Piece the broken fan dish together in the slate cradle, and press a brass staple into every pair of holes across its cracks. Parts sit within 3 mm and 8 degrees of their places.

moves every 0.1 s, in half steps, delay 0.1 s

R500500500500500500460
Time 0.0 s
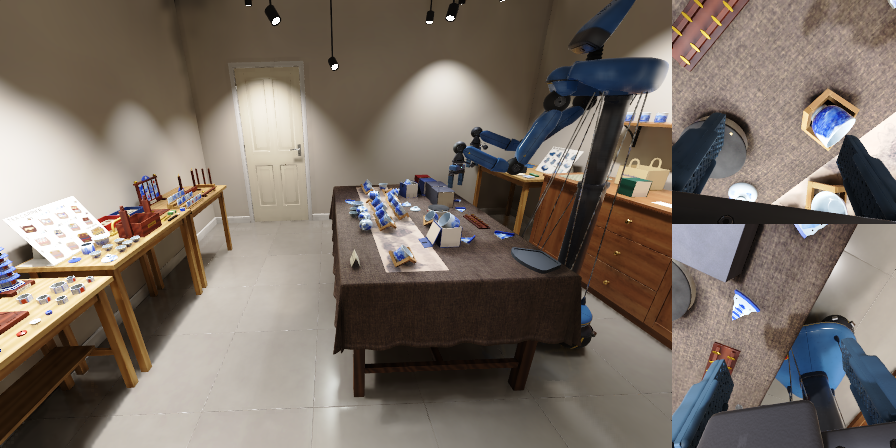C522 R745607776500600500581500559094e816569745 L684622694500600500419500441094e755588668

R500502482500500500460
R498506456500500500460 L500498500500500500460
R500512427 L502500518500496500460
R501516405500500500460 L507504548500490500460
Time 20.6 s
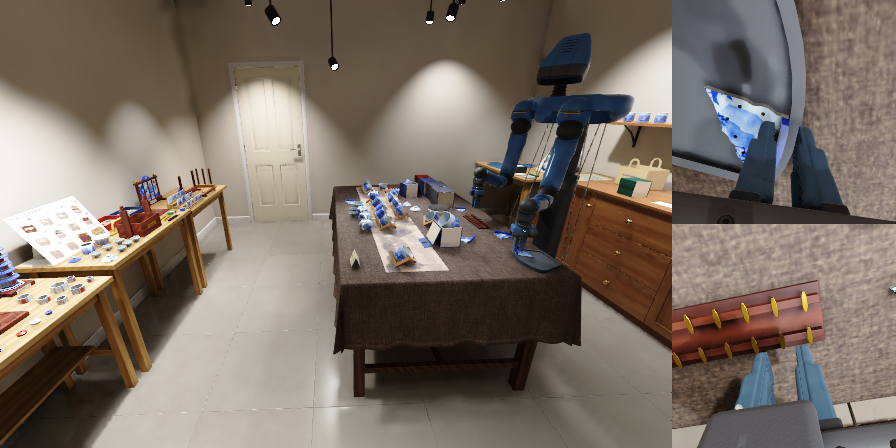C522 R731665715500600500500500600022e797629754 L723673577501600506403500525018e782621628

L470490547500512500500
L457494567498516500500
L446494580496520503500
L441494587498522502500
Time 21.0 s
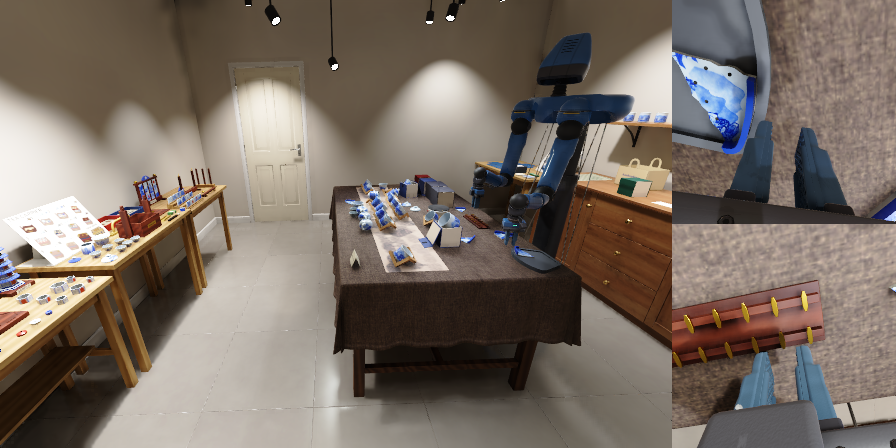C522 R731665715500600500500500600022e797629754 L714671591501600504407500536022e780622633

L442496589498524502500
L443494585498522502500
L443494585498522502500
L441494587498522502500
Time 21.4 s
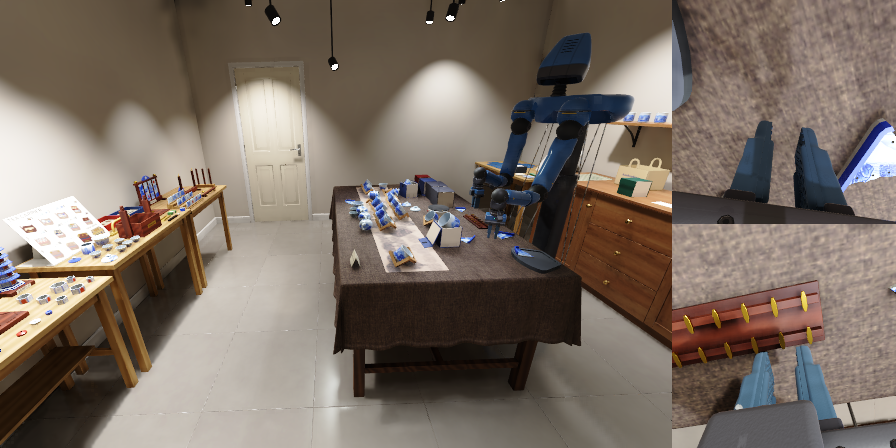C522 R731665715500600500500500600022e797629754 L703671608501600502413500550022e776621638

L443494585498522500500
L451494571498518500500
L463496554498514502500
L482498529500508502500
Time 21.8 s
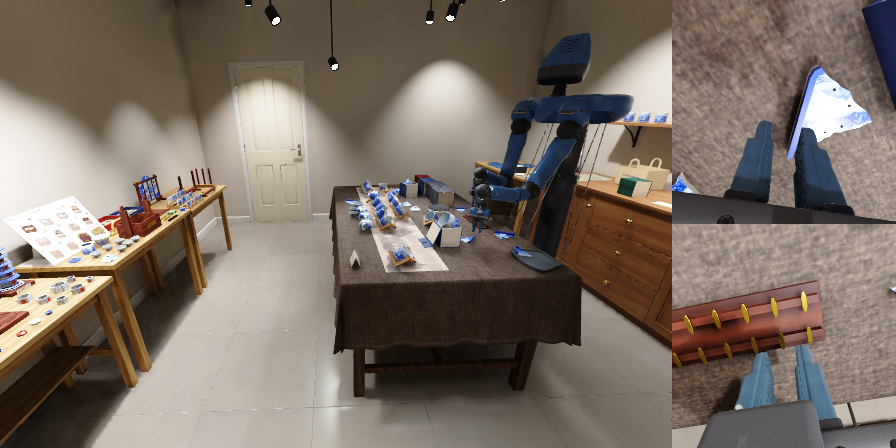C522 R731665715500600500500500600022e797629754 L691670626500600500423500563022e768619645

L495498509
hold
hold
hold
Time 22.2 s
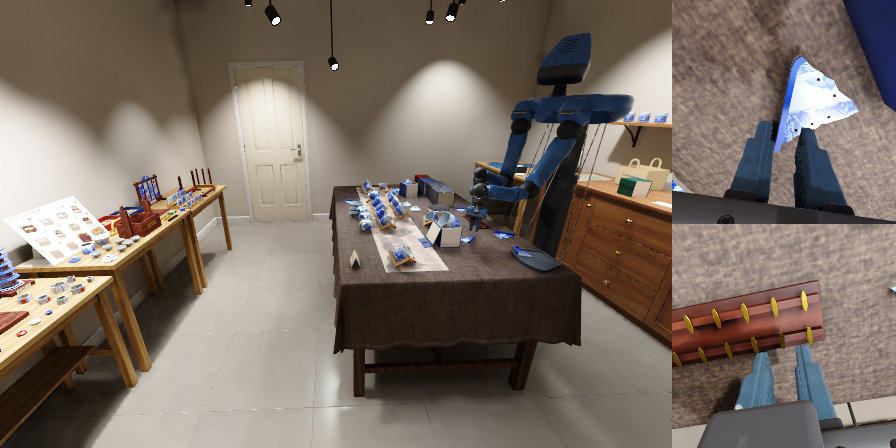C522 R731665715500600500500500600022e797629754 L690669627500600500423500564022e768618645

L500500500
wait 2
L500526498500502500500
L500552498
L500554500
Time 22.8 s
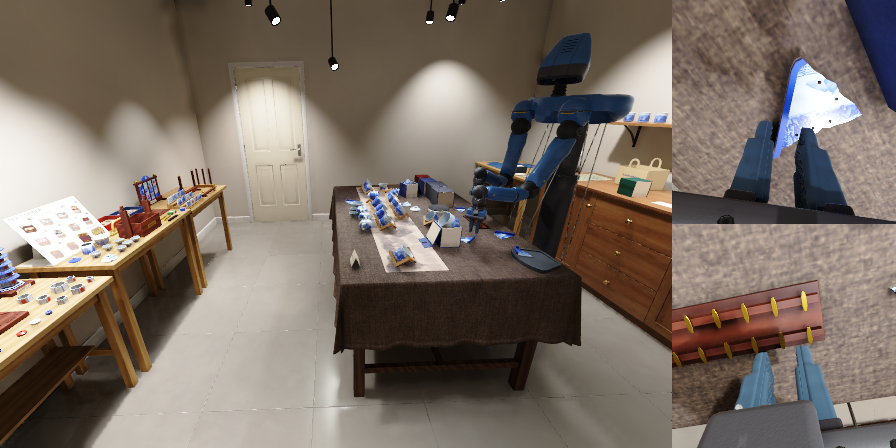C522 R731665715500600500500500600022e797629754 L690675627500600500424500565022e768618645

L500542500
L500530500
L500520500
L500510500
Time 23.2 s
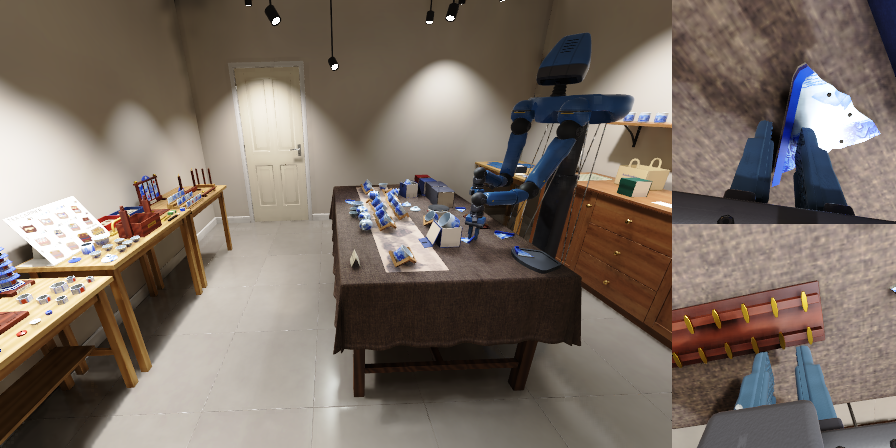C522 R731665715500600500500500600022e797629754 L690682627500600500424500565022e768618645

hold
hold
L500500500500502500478
hold
hold
